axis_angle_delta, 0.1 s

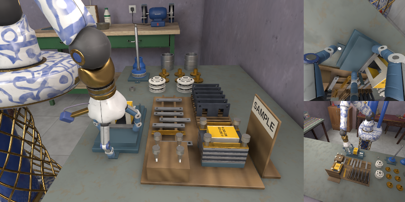R 399 -166 30, 1 24 -97, 1 97 24, 96, tips 0 -56 147, 48 28 147, -48 28 147. Base. Camera 541 -579 355, -9 88 -47, 100 8 -3

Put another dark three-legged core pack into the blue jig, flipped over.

position: 0.1 0.0 0.3; gripper: 9.8; thumb: 0.0 -0.3 0.0; index: 0.3 0.1 0.0; middle: -0.3 0.2 0.0
base: 0.0 0.0 0.0
